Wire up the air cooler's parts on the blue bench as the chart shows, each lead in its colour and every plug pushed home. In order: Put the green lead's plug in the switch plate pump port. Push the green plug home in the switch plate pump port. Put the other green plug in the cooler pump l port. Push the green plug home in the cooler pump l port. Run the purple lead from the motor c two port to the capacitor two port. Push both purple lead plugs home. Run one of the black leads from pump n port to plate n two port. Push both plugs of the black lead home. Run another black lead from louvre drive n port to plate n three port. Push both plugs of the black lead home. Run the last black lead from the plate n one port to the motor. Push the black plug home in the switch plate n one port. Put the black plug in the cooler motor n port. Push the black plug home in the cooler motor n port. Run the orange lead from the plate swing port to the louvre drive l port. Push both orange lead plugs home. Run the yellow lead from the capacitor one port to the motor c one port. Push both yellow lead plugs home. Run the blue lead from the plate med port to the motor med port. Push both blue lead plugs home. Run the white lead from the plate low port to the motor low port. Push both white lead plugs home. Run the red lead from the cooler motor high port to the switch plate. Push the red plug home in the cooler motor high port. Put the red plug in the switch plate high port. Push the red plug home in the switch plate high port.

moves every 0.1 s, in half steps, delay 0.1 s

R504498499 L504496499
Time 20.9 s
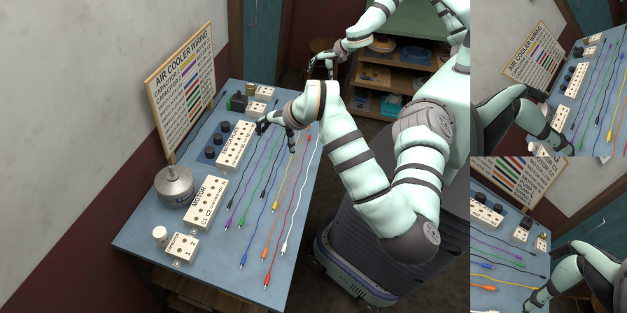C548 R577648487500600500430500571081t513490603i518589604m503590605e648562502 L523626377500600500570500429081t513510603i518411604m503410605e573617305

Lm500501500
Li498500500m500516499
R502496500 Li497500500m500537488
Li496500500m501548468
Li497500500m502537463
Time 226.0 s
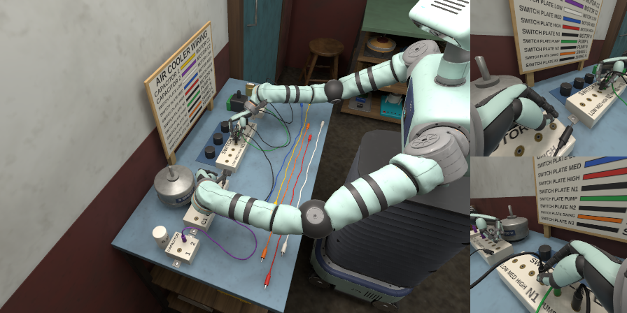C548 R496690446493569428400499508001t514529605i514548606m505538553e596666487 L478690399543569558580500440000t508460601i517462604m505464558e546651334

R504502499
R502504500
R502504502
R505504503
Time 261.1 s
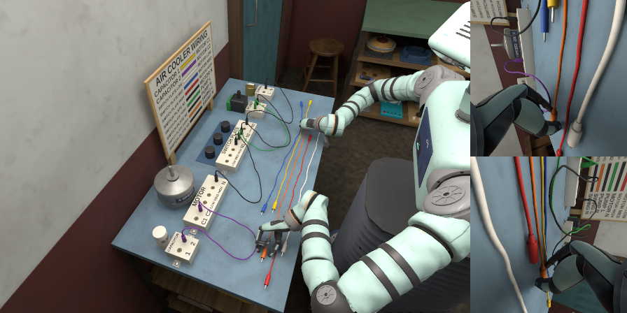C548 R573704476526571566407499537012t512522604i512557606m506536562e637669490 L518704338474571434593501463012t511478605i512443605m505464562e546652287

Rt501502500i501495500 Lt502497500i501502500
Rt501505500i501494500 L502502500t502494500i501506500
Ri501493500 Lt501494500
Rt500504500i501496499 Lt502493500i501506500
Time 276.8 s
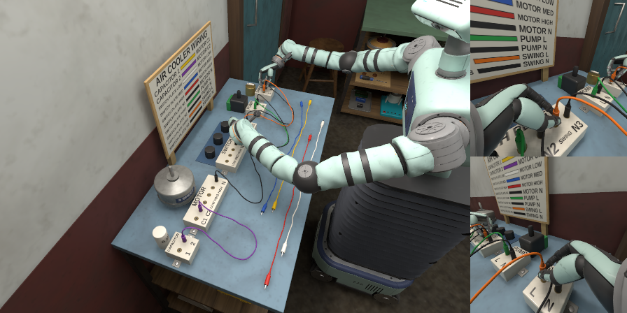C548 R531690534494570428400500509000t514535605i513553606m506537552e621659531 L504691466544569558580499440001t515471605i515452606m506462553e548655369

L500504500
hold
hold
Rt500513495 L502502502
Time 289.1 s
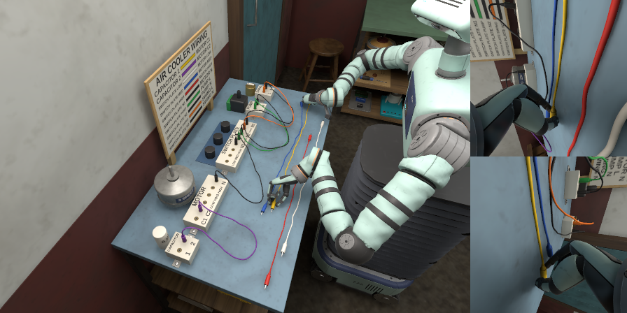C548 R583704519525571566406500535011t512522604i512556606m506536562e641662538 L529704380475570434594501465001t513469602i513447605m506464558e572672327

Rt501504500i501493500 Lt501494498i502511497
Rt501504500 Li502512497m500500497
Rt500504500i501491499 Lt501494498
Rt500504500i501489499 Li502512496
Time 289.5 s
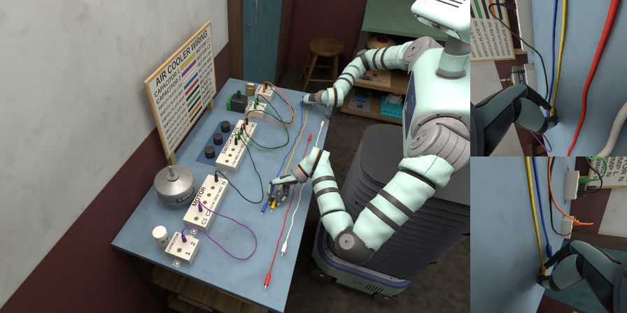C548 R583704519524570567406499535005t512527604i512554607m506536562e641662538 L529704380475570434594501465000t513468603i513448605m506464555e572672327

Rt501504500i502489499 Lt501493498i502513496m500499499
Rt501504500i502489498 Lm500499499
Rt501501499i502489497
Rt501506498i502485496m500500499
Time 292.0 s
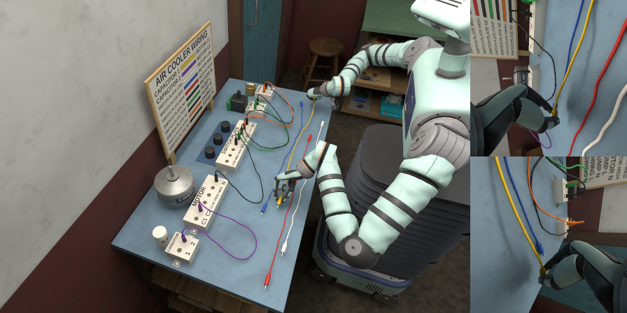C548 R586696516522581554406504533001t509528605i513547606m506537553e645657542 L534696380482581444593496463001t513469604i513449605m506462553e574671324

R512484489466500492500t503515495i503484494 L516484499519500472500t501492497i501509497
R510484490466500490500t503516495i503483494 L516484499519500470500t501493498i501507498
R505482485466498492500 L512482500521502471500t501492497i502509497m500500499
R497478476467498498500t504515495 L507478503522502477500t501491497i502510497
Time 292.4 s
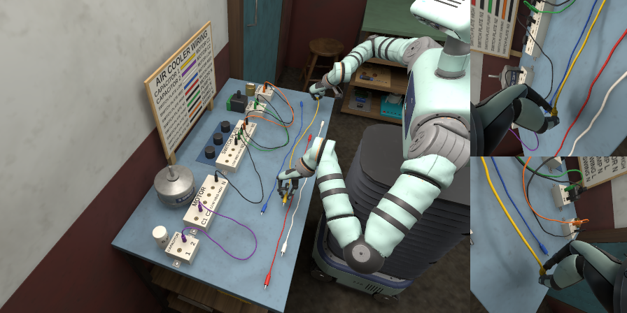C548 R588693512528591529406520529000t508529604i515546607m506537553e650648547 L538693380502592460589480460001t513469604i513449605m506462553e574666318

R480470461469498506500t504513496i501485495 L499472506526502485500t501492497i501509497
R465464448472498514500t505512496i501487495 L492464510529502494500t500496499i500505499
R457460437476498521500t505511497i501489496 L486460511533504500500t500497499i500504499m500500501
R450456430476498525500t505513496i501488495 L484456511535504503500t501496499m500500502
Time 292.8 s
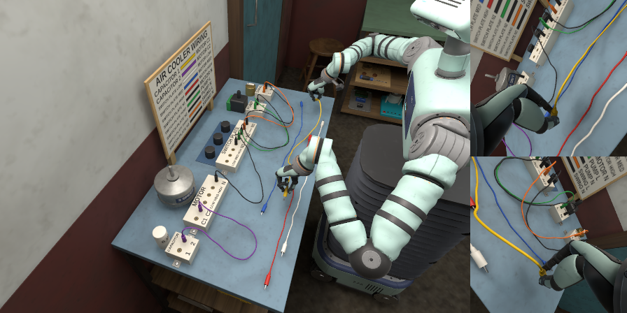C548 R583687503521597512405518523001t508528604i515546606m506537553e648647547 L537687383507597477587483455001t513469604i513449605m506462552e576664316

R449456428474498525500t505515495i501486495 L484456511536502505500t501495498i501507498e526524499
R449456428474498525500t504517494i501485494 L482458514536502505500t501493498m499500500
R448458431476498525500t504515495 L483458516536504505500t501492497i502509497m500500499
R448460431476496523500i503483494 L483460518535504503500t501491497i502510497
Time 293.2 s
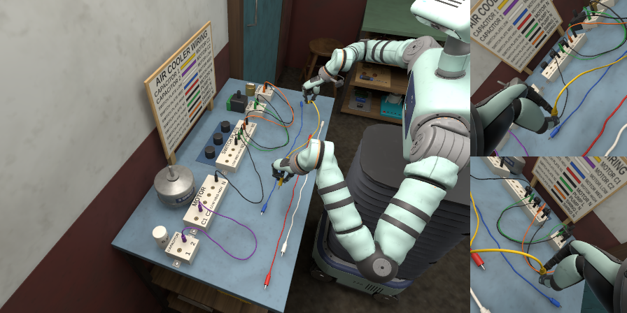C548 R569677484501600491402503520001t509529604i513547606m506537553e635653541 L532677387503600508586501449001t513469603i513449605m505462553e582669315

R447462429476494523500 L481462520533506502500t501490496i502511496
R443462428476492525500 L482464522533508500500
R443464428476492525500 L482464524533510500500t501491497i501510497e497526529
R444466429476490525500 L480464524530510498500t501490496i501511496e492524534
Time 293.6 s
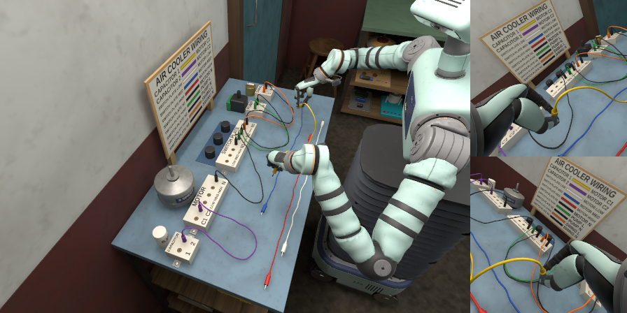C548 R556669467485595473402489515001t509529604i514547606m506537553e624660532 L527669393505595532583514446000t513469603i514450605m506462553e582674319

R446468433476490523500 L482468524528510499500t501491497i501510497
R451470438478492523500 L484470523526510499500t501495498i501506498
R464478452485494517500 L489476518520506498500t500496499i500504499m500500501
R476486470490496512500 L494484511514504499500i501505499
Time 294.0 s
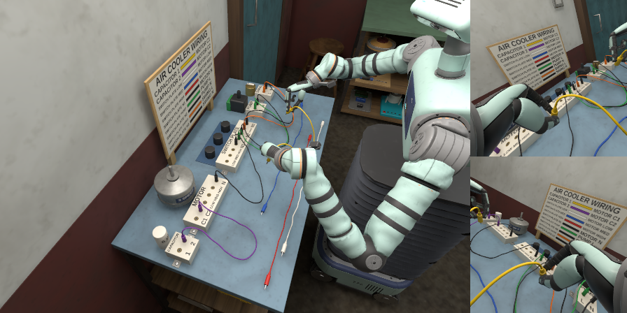C548 R545663453475587458403477511001t509528604i514546606m506537553e617665523 L523663398509587549580523444001t513469603i513449605m506462553e580677325

R489492486 L497490507m500500502
Rt504514496i502486495
R502498502498500502500t503510498i501490497
Rt503508498i501491497m500500501
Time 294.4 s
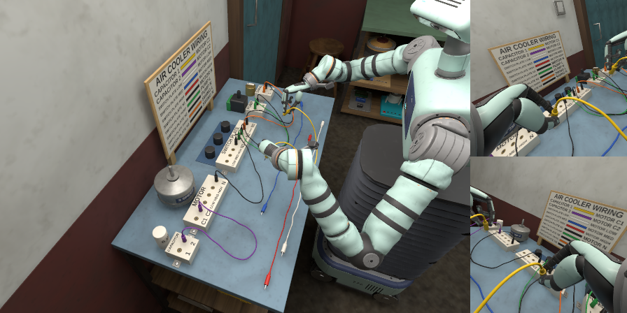C548 R543662451473585455404475511001t508528604i513546606m506537553e617666521 L523662399509585551579525444001t513470604i513449606m506462555e580677326

Rt503509498
Rt504510497m500500502
R504496499
L504498501
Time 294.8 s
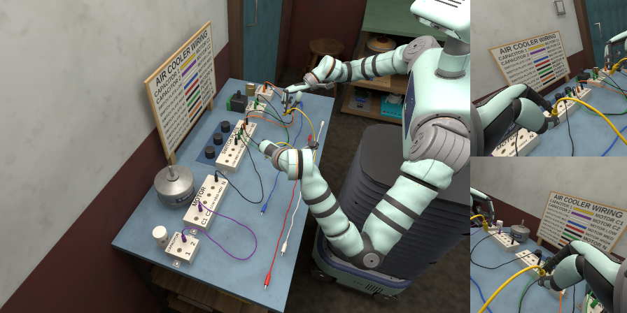C548 R543662451472585455404474511002t508526605i514545606m506537554e617666521 L523662399509585551579525444001t513470604i513449606m506462555e580677326

hold
hold
hold
hold
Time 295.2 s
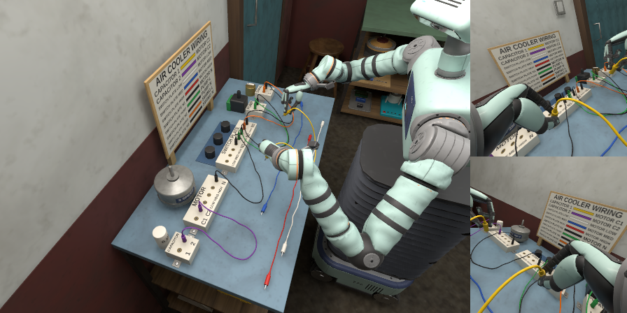C548 R543662451472585455404474511002t509526605i514544606m506537555e617666521 L523662399509585551579525444001t513470604i513449606m506462555e580677326

B500503500
B501512500
B502522500
B503532500
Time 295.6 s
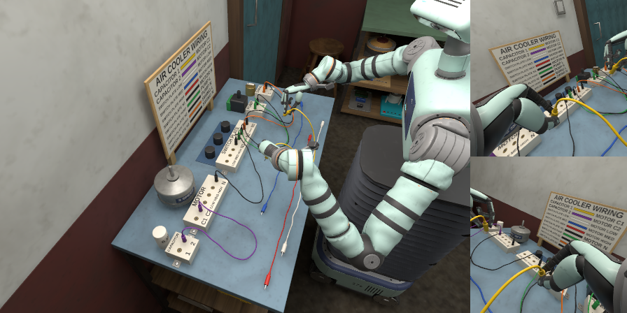C548 R542662449472585455404474511002t509526605i514544606m506537555e616666519 L522662397509586551579525444001t513470604i513449606m506462555e579677324

B504542500
R499498494 Lt502495499 B505550500
B505556501
B506561501
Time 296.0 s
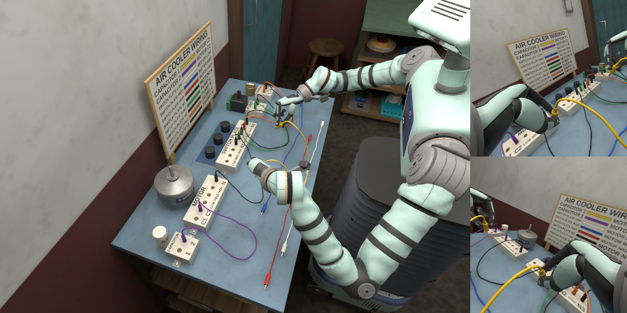C548 R533662431472585455404474511002t509526605i514544606m506537555e608666503 L513662378509585551579525444001t513469604i513449606m506462555e571677308

B506564500
B506566500
B506565501
B506563501
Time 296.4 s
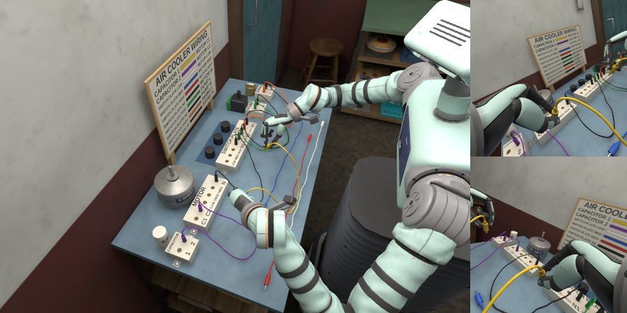C548 R520662405472585455404474511002t509526605i514544606m506537555e596666478 L500662352509585551579525444001t514469604i513449606m506462555e559677282

B506559500
B505554500
B504547500
B504538500
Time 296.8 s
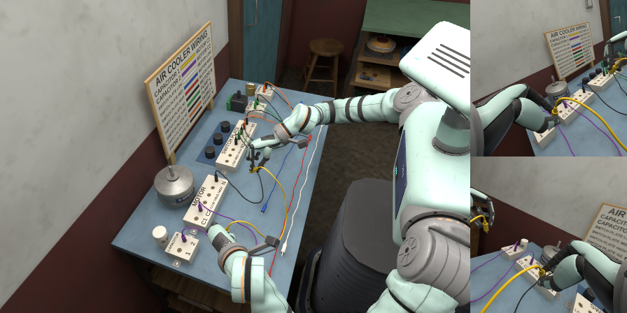C548 R508662379473585455404474511002t509526605i514544606m506537555e582666450 L488662327509585552579525444001t514469604i513449606m506462555e545677254

B503528500
B501518500
B501508500
hold
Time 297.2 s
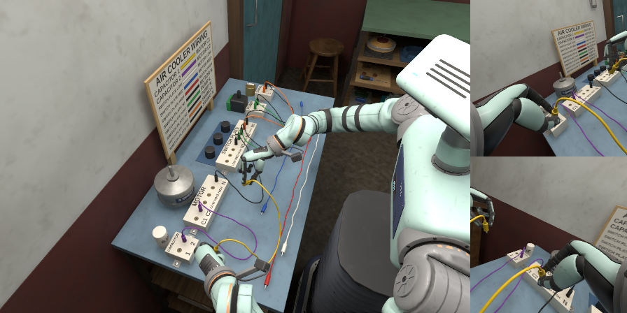C548 R504662372473585455404475511002t509526605i514544606m506537555e578666443 L484662319509585552579525444001t514469604i513449606m506462555e541677247

hold
hold
hold
hold
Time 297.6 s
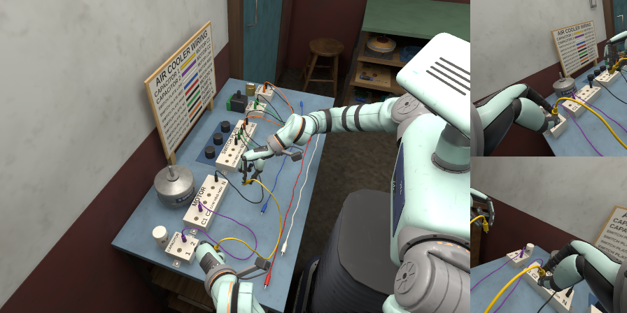C548 R504662372472585455404474511002t509526605i514544606m506537555e578666442 L484662319509585551579525444001t514469604i513449606m506462555e541677246

hold
R491500494496498503500 L495500507504502501500
R477504484493496507500 L488502511508504500500
R457510470490494510500 L474508515516508501500
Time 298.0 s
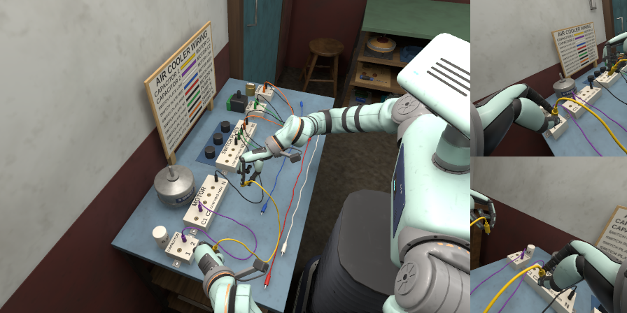C548 R501662370471583453404472510002t509526605i514545606m506537555e577668440 L483663320510584554578527444001t514469604i513449606m506462555e541678248

R441514457484490513500t504513497 L463514521523510502500
R428516457483490516500t504515496 L456516525522512500500t500494498
R424514466484492511500t504516495i501491497m500500499 L448514528518510497500t500493498i501506498e472506554
R422512485486494501500t504516495 L439512534508506490500t500491497i501508497m500500499e455490553
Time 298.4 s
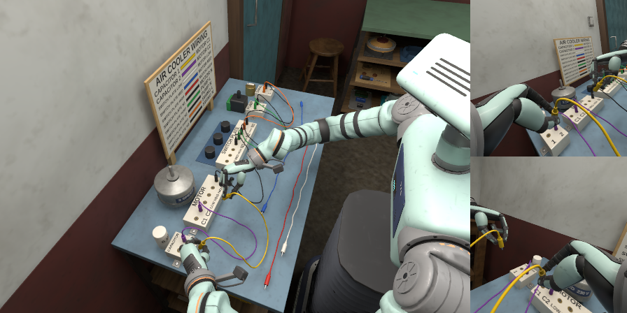C548 R486666361469575442406466506002t509526605i514545606m506537555e572670432 L472666326516574566574535442001t513469604i513449606m506462555e538682258

R419512503486496491500t504517495i502489496m500500498 L434512537501502484500t501490497i501509497e442472548
R428518516488500482500t504518494i502487495 L435516535494500479500t501489496i501510496m500500498e441464542
R441524520490502478500 L445524529489498476500t502488496i502511496
R458536516489502476500i502488496 L461538520489498474500
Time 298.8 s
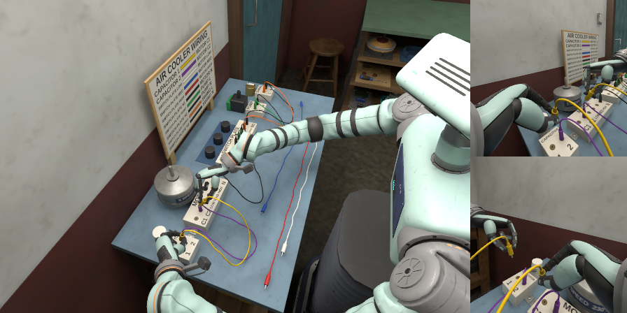C548 R470671362479573435403479507002t508527605i514545606m506537553e563662428 L458671333529572563577521440000t513468604i513449605m506462553e526675267

R476546511489500474500 L476548511489498476500
R487546509490500478500 L487546505490498480500
R493540507492502481500 L493538503490498482500
R498526502495502487500t505514496i503485494 L498526502491498487500
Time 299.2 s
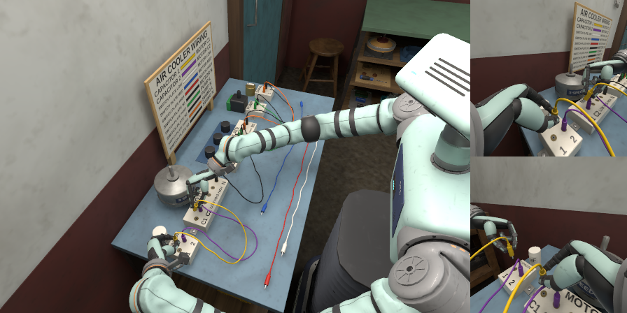C548 R466682363492570429400497509001t509528604i513546606m506537553e560660424 L455682335542569559580503440000t513468604i514449605m506462553e521671271

R502514502499500494500t505510498i502489496 L500514502
R502504502500500498500t504509498i501491497m500500501 L502504502498500498500t501491496i501510497
R502498502i499491497 Lt501495498i500506498
Rm500500502 Lt501496499i500504499m500500501
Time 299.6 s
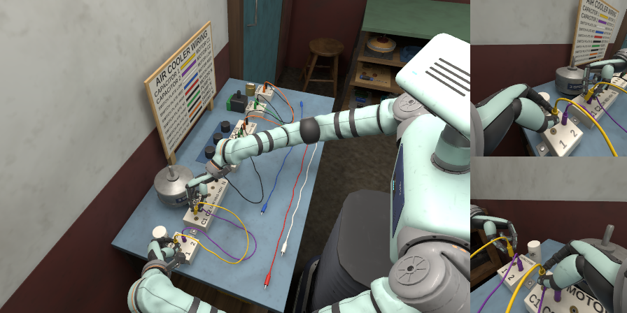C548 R465684363494570428400500509002t510527605i514546606m506537553e559660423 L454684335544569557580500440000t513468604i513449605m506462553e521671271

hold
Lm500500502
hold
R504496501
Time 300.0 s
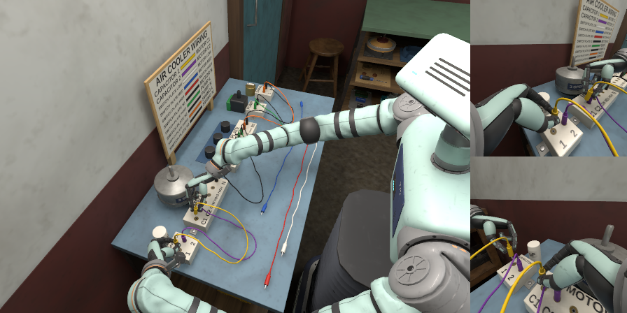C548 R465684364494570429400500509002t511527605i513546606m506537555e559660423 L454684335543570557580500440001t513469604i513449606m506462554e521671271

R505496503 L502494500
hold
hold
hold
R500496500503500493500 L504496501502500500500
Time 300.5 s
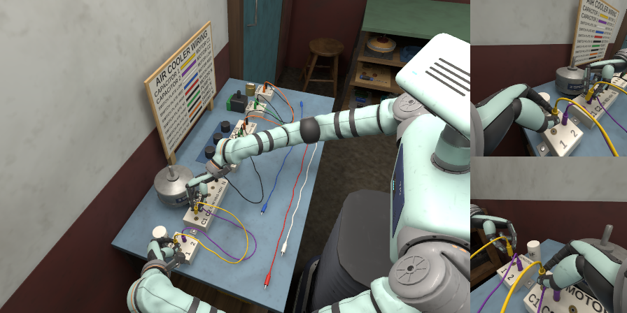C548 R466684364494570429400500509002t511527605i513546606m506537555e559660424 L454684335543570557580500440001t513469604i513449606m506462555e521671271

R498496498506500489500 L504496501504500501500
R498496498508500486500
R498494498506500487500 L504498501502500500500
L504498501502500500500
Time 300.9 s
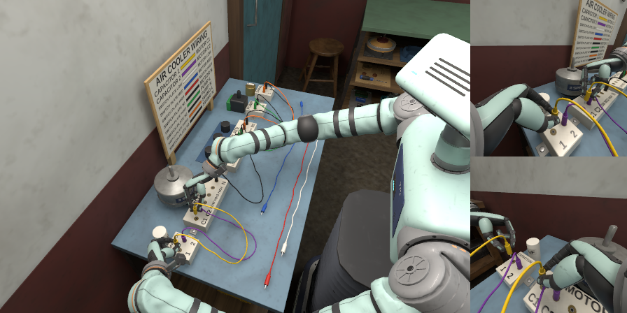C548 R465684363501573432401509509002t511527605i513546606m506537555e556656421 L454684335543568559580501440001t513469604i513449606m506462555e521671271

R502496502502500498500
hold
hold
R502504502 L502502502
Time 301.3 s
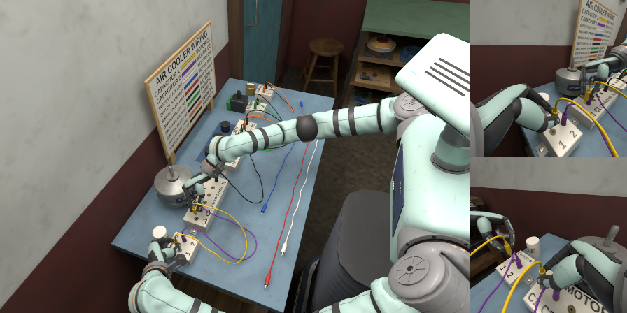C548 R464684364502574432401511509002t511527605i513546606m506537555e555655421 L455684335543568559580502440001t513469604i513449606m506462555e522672271

R502510502 L502510502
R502514502 L502512502
R504514501 L502512500
R504510501 L502510500
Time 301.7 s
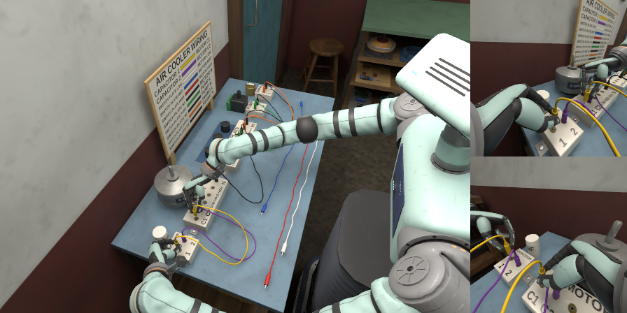C548 R464688364502574432401511509002t512527605i513546606m506537555e556657420 L454688335543568559580502440001t513469604i513449606m506462555e522672272

R502506502 L504506501
R502506502 L504504501t500496498
R504506501 L502504500
Rt501511497i502489496
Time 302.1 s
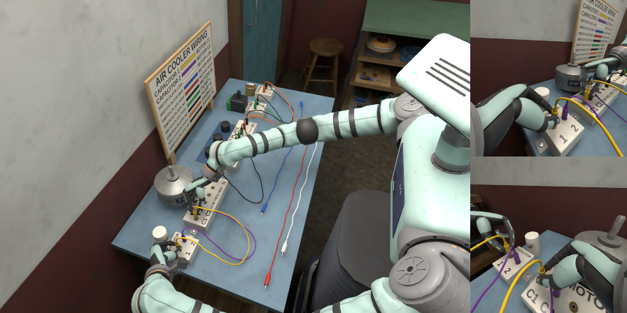C548 R464689363502574432401510509003t512527605i513546606m506537555e556657419 L455689335543568559580502440001t513469604i513449606m506462555e523673272

Rt501513497i502487496m500500499 L502498502
Rt501514496i502486495
Rt501515495i502485494
Rt501517495i503484494m500500499
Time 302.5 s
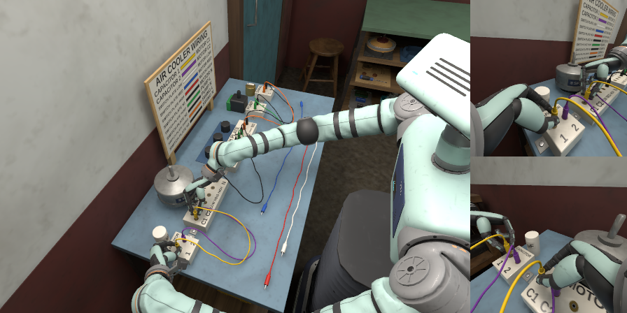C548 R464689364502574432401510509002t512527605i513546606m506537554e556657419 L455690335543568559580502440001t513469603i513449606m506462555e522673272

Ri503483493
R502500502 L502498502
Rt502517494 L502500500
R502500502
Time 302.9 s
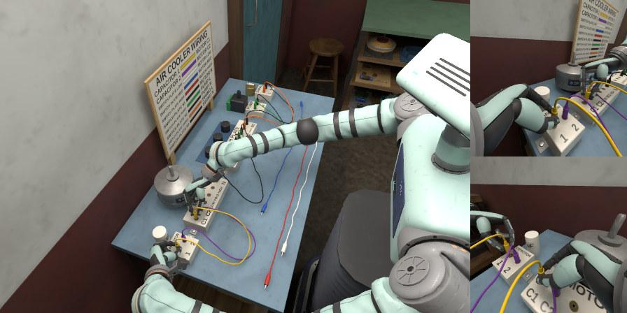C548 R464690364502574432401510509002t513527605i516545606m506537553e556657419 L455690335543568559580502440001t513469603i513449606m506462555e522673273

R502502502 L500500500t500495498i501506498
L500502502t500494498i501507498
R502502502 Lt500492498i501508498m500500499
L502500502500500500500t500491497i501509497
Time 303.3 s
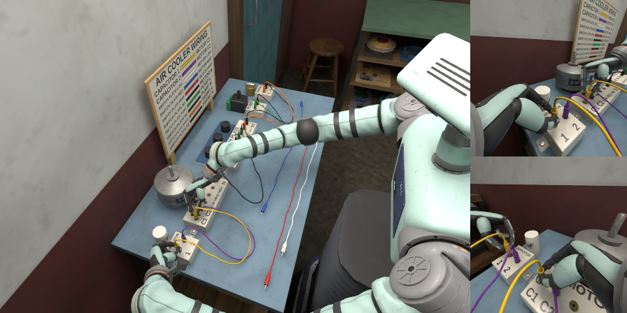C548 R464690364502574432401511509002t513527605i516545606m506537553e556658419 L454690335543568559580502440000t513469603i513449605m506462555e522673273

Lt500490497i501511497m500500498
Lt500489496i502512496
hold
hold
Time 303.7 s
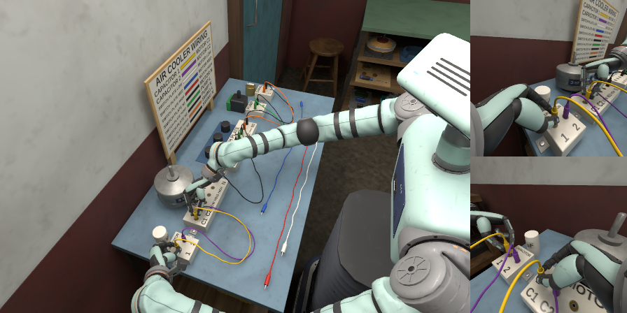C548 R464690364502574432401511509002t513527605i516545606m506537553e556658419 L454690334543568560580502440000t513468603i513449605m506462553e522673273

R500502502 L504500501
L504502501
R500502502
R500504502 L502502500
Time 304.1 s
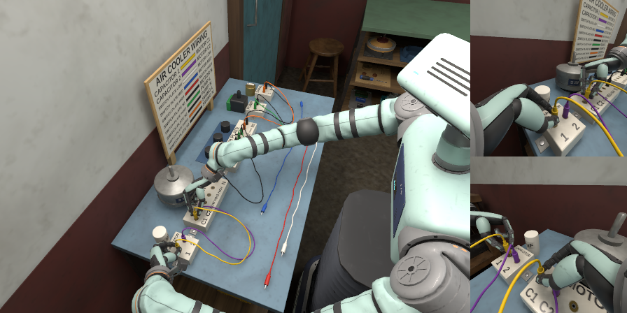C548 R464690364502574432401510509002t514527605i516545606m506537553e556657419 L454690334543568560580502440000t513468603i513449605m506462553e523673273

R502504502 L502504502
R503504504 L503504504
R502502502
L504500501
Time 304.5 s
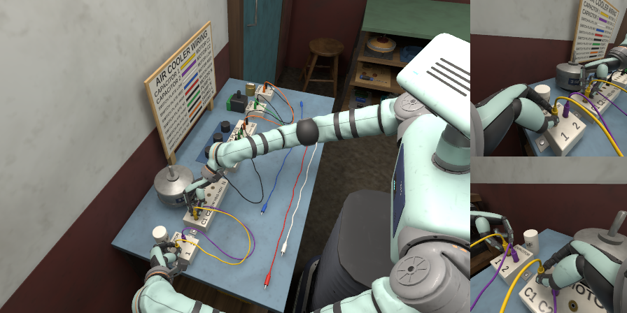C548 R464691364502574432401511509002t514527605i516545606m506537553e556658419 L454691335543568560580502440000t513468603i513449605m506462553e523673273

hold
hold
hold
hold
R504500499 L502500502
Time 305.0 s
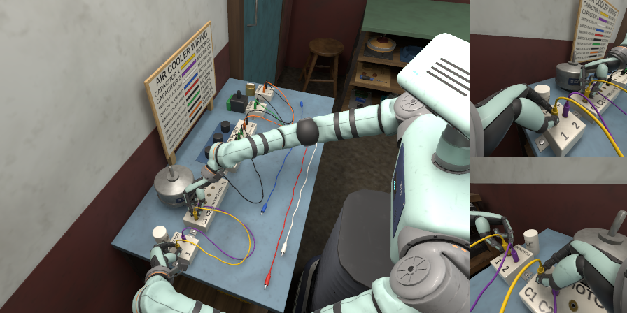C548 R464691364502574432401510509002t514527605i516545606m506537553e556658419 L455691335543568560580502440000t513468603i513449605m506462553e523673273

hold
R504502499
R504504501
hold
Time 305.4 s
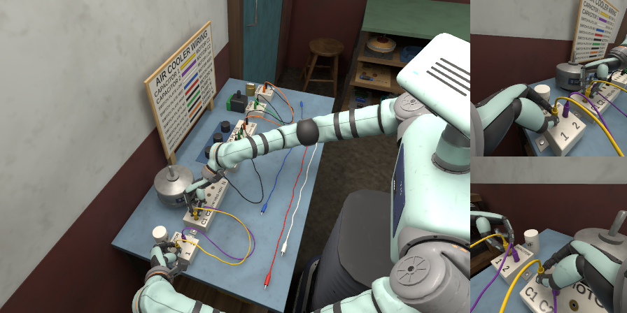C548 R464691364502574432401510509002t514527605i516545606m506537553e556658419 L454691335543568560580502440000t513468603i513449605m506462553e523673273

R502504502
hold
R502504500
hold
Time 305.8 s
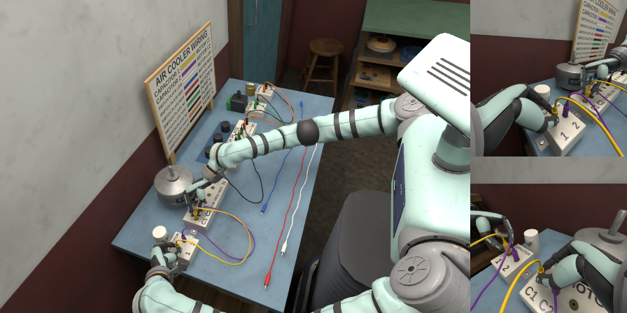C548 R464691364501573432401510509002t514527605i516545606m506537553e556658419 L454691335543568560580502440000t513468603i513449605m506462553e523673273

hold
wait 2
R502504500
R502506498
R502506500
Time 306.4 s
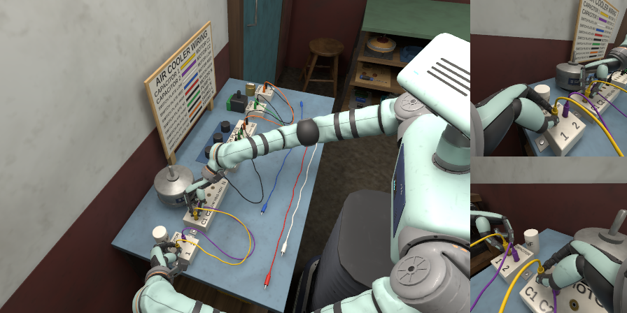C548 R464691364501573432401510509002t514527605i516545606m506537553e556658418 L455691335543568560580502440000t513468603i513449605m506462553e523673273

R503506504
hold
R504508499
hold
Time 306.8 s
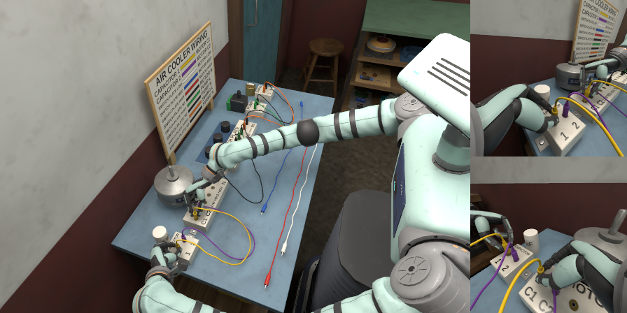C548 R464692364501573432401510509002t514527605i516545606m506537553e556658418 L455691335543568560580502440000t513468603i513449605m506462553e523673273

hold
R502506500
hold
Lt501492497i501509497
